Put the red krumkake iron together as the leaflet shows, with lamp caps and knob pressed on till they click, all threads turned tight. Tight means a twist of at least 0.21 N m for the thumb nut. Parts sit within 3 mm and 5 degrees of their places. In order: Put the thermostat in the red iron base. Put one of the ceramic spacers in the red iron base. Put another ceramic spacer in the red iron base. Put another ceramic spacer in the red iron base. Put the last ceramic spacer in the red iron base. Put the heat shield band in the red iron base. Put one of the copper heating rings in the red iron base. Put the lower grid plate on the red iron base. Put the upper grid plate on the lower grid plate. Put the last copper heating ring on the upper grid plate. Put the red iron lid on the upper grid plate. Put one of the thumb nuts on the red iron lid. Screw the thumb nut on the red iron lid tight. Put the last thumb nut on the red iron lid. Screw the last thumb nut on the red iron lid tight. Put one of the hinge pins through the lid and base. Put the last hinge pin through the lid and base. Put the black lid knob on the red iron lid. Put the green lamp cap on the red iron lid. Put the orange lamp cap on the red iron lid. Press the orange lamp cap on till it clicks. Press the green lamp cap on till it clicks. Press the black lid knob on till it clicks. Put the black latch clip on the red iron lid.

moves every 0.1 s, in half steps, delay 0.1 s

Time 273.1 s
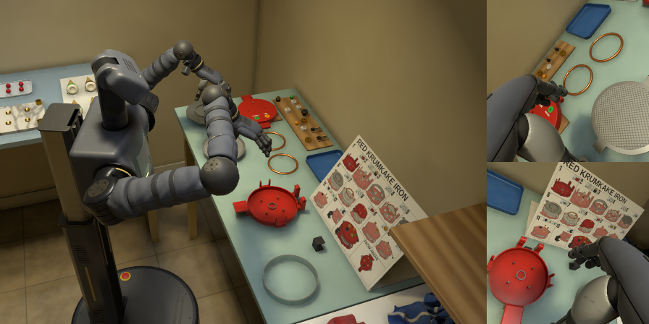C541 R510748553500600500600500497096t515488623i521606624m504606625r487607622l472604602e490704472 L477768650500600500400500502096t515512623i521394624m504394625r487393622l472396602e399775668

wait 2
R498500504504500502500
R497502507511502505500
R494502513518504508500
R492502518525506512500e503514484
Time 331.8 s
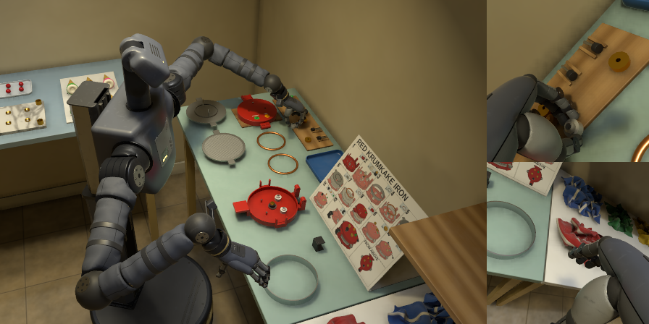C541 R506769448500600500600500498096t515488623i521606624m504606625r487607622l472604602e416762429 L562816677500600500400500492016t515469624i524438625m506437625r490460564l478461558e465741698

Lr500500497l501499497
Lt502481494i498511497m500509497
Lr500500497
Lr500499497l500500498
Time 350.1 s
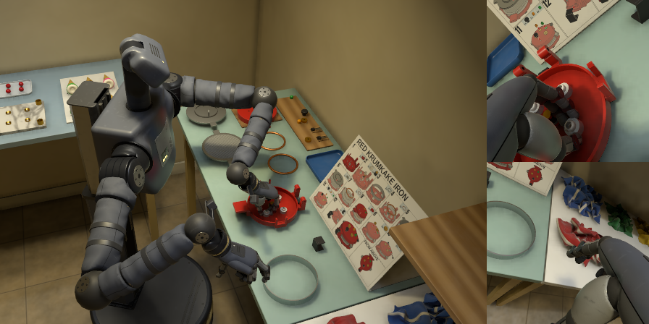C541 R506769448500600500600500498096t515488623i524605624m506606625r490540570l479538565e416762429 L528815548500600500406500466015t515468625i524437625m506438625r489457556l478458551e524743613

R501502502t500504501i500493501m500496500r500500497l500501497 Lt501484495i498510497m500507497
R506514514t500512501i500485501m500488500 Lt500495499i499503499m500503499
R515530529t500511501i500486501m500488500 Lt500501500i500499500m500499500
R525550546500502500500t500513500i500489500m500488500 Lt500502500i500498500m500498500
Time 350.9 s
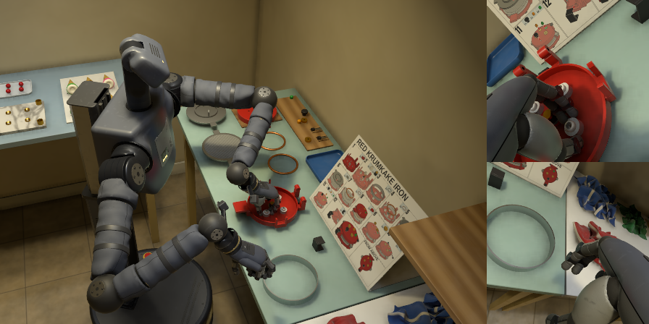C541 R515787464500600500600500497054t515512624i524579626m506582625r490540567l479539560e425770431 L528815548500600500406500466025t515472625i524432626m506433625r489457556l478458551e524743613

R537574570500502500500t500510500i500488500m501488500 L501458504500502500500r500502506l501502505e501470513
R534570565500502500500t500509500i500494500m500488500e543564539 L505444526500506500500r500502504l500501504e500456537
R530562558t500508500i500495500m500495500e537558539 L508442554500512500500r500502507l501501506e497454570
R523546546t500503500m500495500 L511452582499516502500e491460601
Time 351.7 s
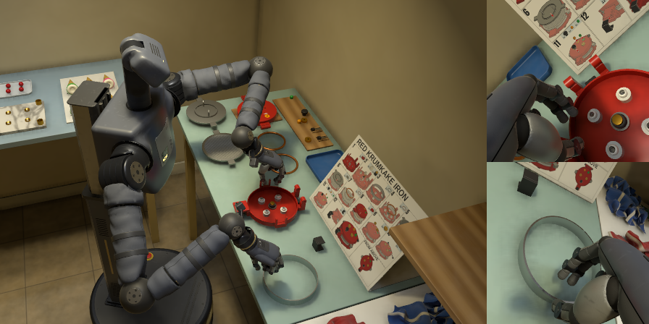C541 R525806482500600500600500496024t515527624i524566625m507566625r490540566l479539560e437787442 L532798572500600500401500483025t515473625i524433626m506433625r490460566l479461559e520730642

Ri500502501m500501501r500500501 L514470601502520501500e428488632
Rm500503501l500500501 L514472601500520500500e414494624
Rr500500501 L515472602500522500500
L515470602500522500500
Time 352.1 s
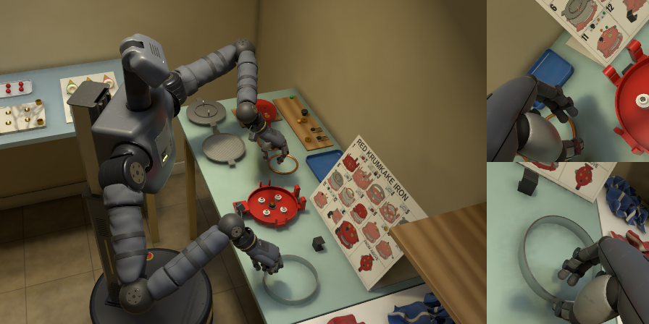C541 R525806482500600500600500496024t515528624i524566626m506566625r490540566l478539560e437787442 L536790596500600500400500501025t515473625i524433626m506433625r490460566l479461559e500728676

L515470602500520500500
L515470602500520500500
L515470602502522501500
L515470602502522501500
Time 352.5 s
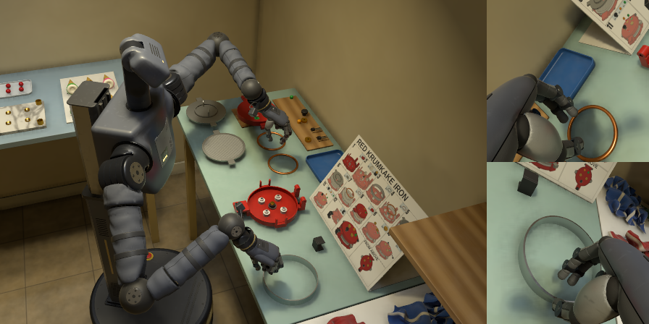C541 R524806482500600500600500496024t515527624i524566626m506566625r490540566l478539560e437787442 L539784618500600500401500517025t515473625i524433626m506433625r490460566l479461559e476734694

L514470599500522500500
L514472593500520500500
L512476584502518501500
L511482565502514501500
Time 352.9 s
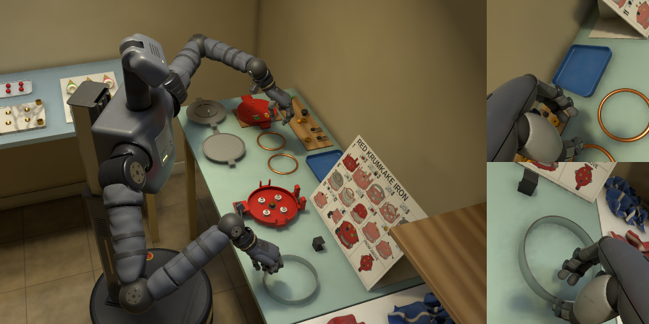C541 R524806482500600500600500496024t515527624i524566626m506566625r490540566l478539560e437787442 L542778638500600500405500531025t515473625i524433626m506433625r490460566l479461559e460740699

L507486543500510500500
L504494522
hold
L500500500
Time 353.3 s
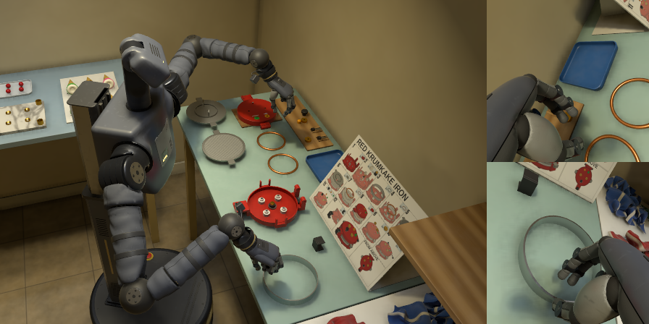C541 R524806482500600500600500496024t515527624i524566626m506566625r490540566l478539560e437787442 L543776644500600499406500535025t515473625i524433626m506433625r490460566l479461559e457741700

hold
R500502500
R498512499500502500500
R498526499
R498532499
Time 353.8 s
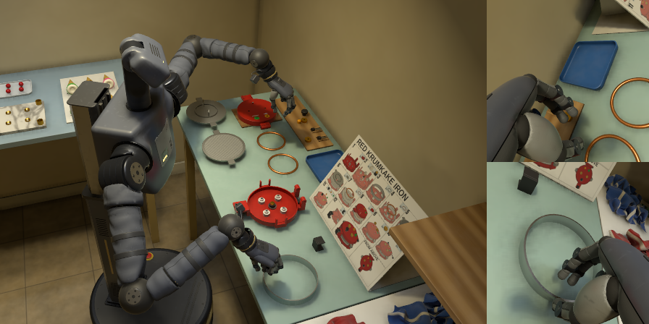C541 R524808482500600500600500495024t515527624i524566626m506566625r490540566l478539560e436787442 L543776644500600500406500535025t515473625i524433626m506433625r490460566l479461559e457741700

R498534501
R498530501
R498524499
R500512500
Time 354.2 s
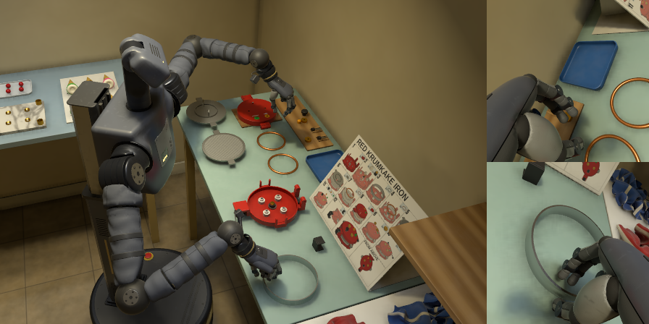C541 R524815482500600500600500495024t515527624i524566626m506566625r490540566l478539560e434789443 L543776644500600500406500535025t515473625i524433626m506433625r490460566l479461559e457741700

hold
hold
Rt500504500i500494500m500496500
Rt500505500m500495500
Rt500505500i500493499m500495500
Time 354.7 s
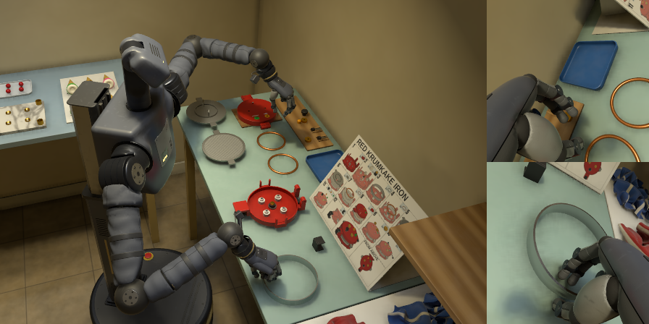C541 R524816482500600500600500495023t515528624i524565626m506566625r490540566l478539560e433790443 L543776644500600500406500535025t515473625i524433626m506433625r490460566l479461559e457741700

Rt500504500i500493499m500495500
Rt500504500i500494500m500495500
Rt500504500m500495500
Rt500504500i500495500m500495500
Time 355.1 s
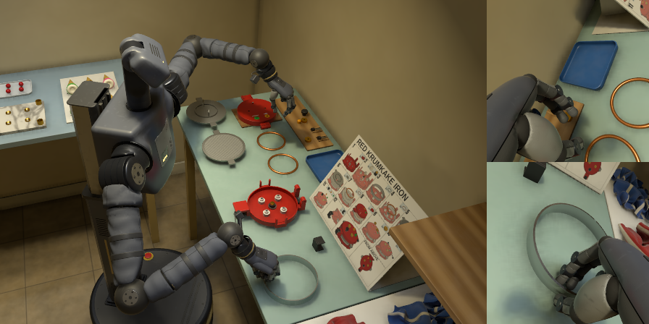C541 R524816482500600500600500495009t515534624i524557625m506559625r490540566l478539560e433790443 L543776644500600500406500535025t515473625i524433626m506433625r490460566l479461559e457741700

Rt500504500i500495500m500495500
Rt500504500m500495500
Ri500499500m500496500
Rt502518493i497490496m499492496r500500498l501500499
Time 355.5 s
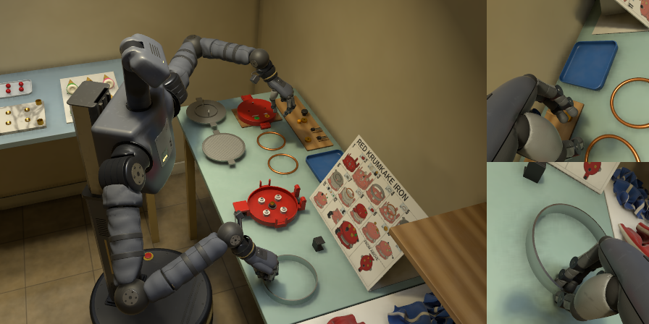C541 R524816482500600500600500495001t515537625i524553626m506553626r490540566l478539560e433790443 L543776644500600500406500535025t515473625i524433626m506433625r490460566l479461559e457741700

Rt505536480i495481490m498485489r500500497l501500497
Rt507546468i493475485m498478484
Rm498479485r500500497l501500497
Ri494473485m497478485r500500497l501500497
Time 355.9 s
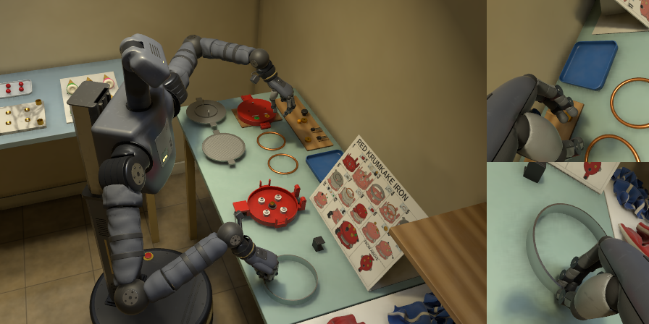C541 R524816482500600500600500495000t515541623i523552625m506551624r490540563l479539557e433790443 L543776644500600500406500535025t515473625i524433626m506433625r490460566l479461559e457741700

Rt508544470
Rr500500497l500500498
R501496498i493474485r500500497l500500498
R501480498
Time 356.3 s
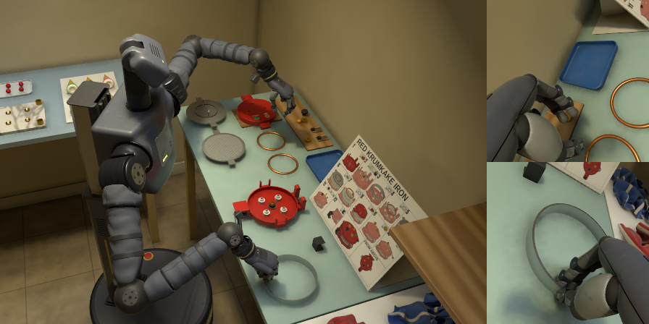C541 R524816482500600500600500495000t515541623i523551626m506551624r490540560l479539554e433790443 L543776644500600500406500535025t515473625i524433626m506433625r490460566l479461559e457741700

R500460500r500501498l500501498
R500442500
R500430500
R500426500r499501499l500501499
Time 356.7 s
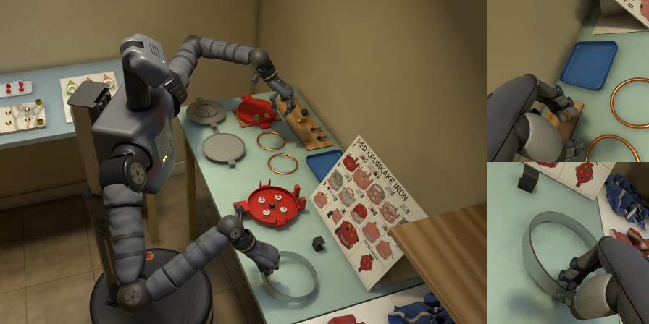C541 R524806482500600500600500495000t515541623i524551626m507552625r491540558l479540552e436788442 L543776644500600500406500535025t515473625i524433626m506433625r490460566l479461559e457741700

R499424504
R499428520501492498500
R498436543500484500500t507543471r500501499l500501499
R496460567500474500500
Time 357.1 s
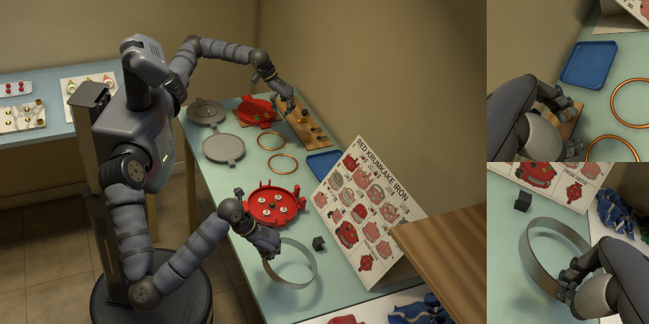C541 R524791485500600500600500499000t515542623i524551626m507552625r490541557l478541551e443783441 L543776644500600500406500535025t515473625i524433626m506433625r490460566l479461559e457741700

R496482584500468500500
R496494590500464500500
R496496590502464501500
R496496590502466499500
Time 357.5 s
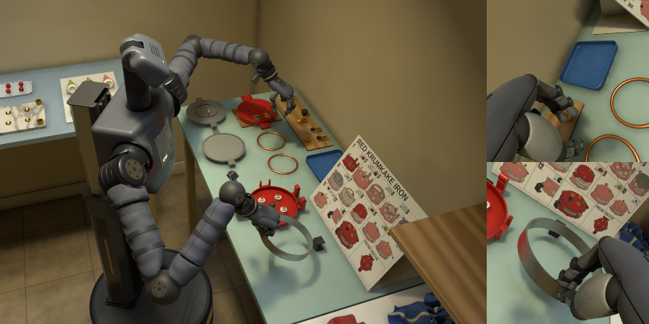C541 R523787502500600500597500522000t515542623i524551626m507552625r490542556l478542551e454784447 L543776644500600500406500535025t515473625i524433626m506433625r490460566l479461559e457741700

R496494590501466498500
R495496592500464500500
R495496592500464500500
R496496590502466499500
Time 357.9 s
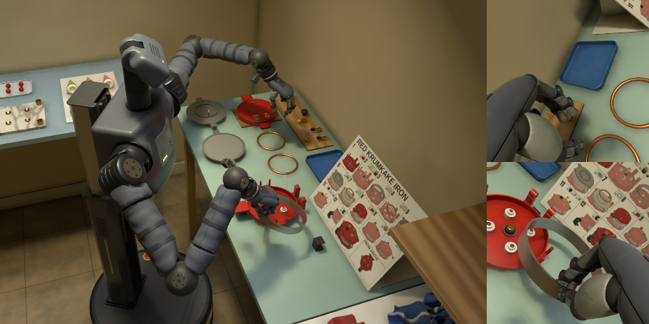C541 R522786522500600500588500547000t514542623i524551626m507552625r490542556l478542551e465785455 L543776644500600500406500535025t515473625i524433626m506433625r490460566l479461559e457741700

R496496588502466499500t509542472m497475482r500501500
R496500582502468501500
R495504569500474500500
R497518543500484500500
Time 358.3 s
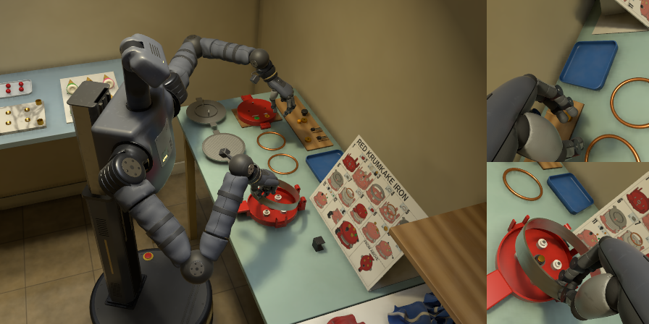C541 R522786540500600500574500567000t514542623i524551626m506553626r490543556l478542551e475786466 L543776644500600500406500535025t515473625i524433626m506433625r490460566l479461559e457741700

R498526514
R500520500
R499508498502500499500
hold
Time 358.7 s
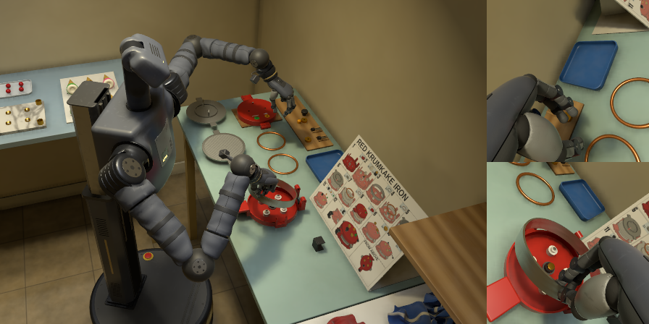C541 R521790544500600500571500570000t514542623i524551626m506553626r490543556l478542551e476787469 L543776644500600500406500535025t515473625i524433626m506433625r490460566l479461559e457741700

R500498500
hold
hold
R499502498
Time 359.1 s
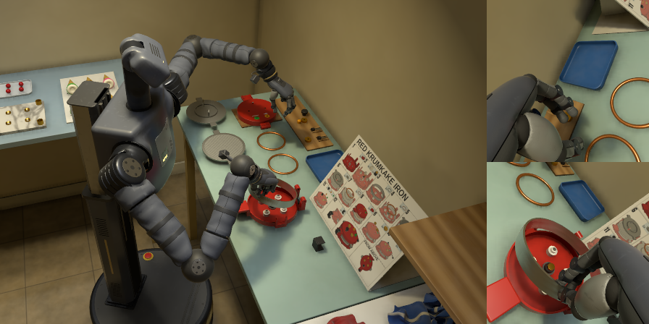C541 R521790544500600500571500570000t514542623i524551626m506553626r490543556l478542551e475788468 L543776644500600500406500535025t515473625i524433626m506433625r490460566l479461559e457741700

R497508495501500498500t511542472i492474485
R497516495
R499524498
R499528498
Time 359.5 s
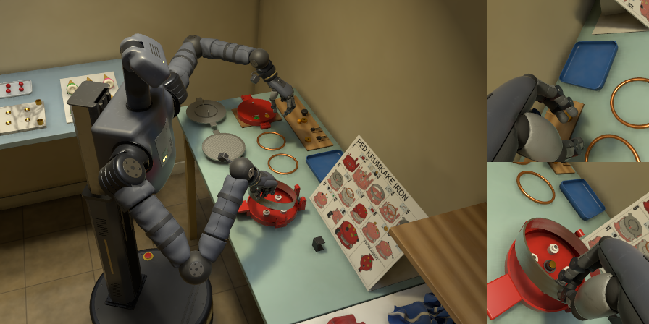C541 R521793543501600501571499570000t514542623i524551625m506553626r490543556l478542551e474789467 L543776644500600500406500535025t515473625i524433626m506433625r490460566l479461559e457741700

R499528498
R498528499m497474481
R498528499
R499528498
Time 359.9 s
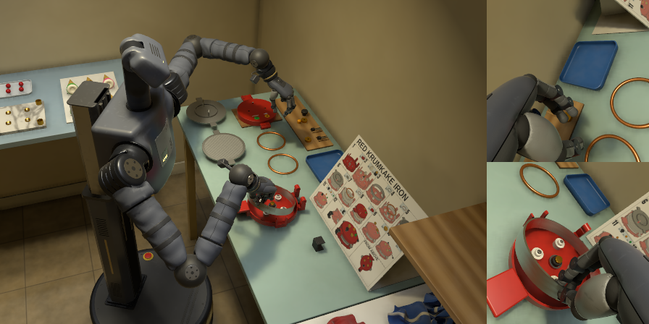C541 R521799543501600500571499570000t514542623i524551626m506552626r490543556l478542551e470792466 L543776644500600500406500535025t515473625i524433626m506433625r490460566l479461559e457741700

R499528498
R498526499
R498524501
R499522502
